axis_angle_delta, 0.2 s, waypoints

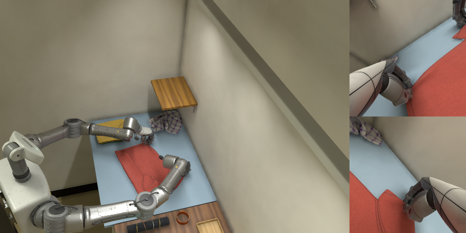R 846 -171 815, 0 0 -100, 100 7 0, 0, tips 19 50 129, 25 63 133, 7 63 132, -12 66 132. L 818 140 816, 0 0 -100, -99 17 0, 1, tips 18 -45 131, 24 -61 133, 7 -64 134, -11 -64 131. Base. Camera -38 -1057 2435, 49 55 -68, 79 -61 7

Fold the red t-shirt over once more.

right position: -0.3 0.0 -0.1; rotation: -0.13 0.88 0.46 0.1; thumb: 0.0 1.5 -0.6; index: -0.2 -1.4 -0.4; middle: -0.1 -0.4 -0.1; ring: 0.0 -0.4 0.0
left position: -0.2 0.0 0.0; rotation: 0.31 0.92 0.25 0.1; gripper: 0.0; thumb: 0.1 -1.9 -0.9; index: -0.1 1.2 -0.5; middle: -0.1 0.7 -0.2; ring: 0.0 0.3 0.0
base: 0.0 0.0 0.0
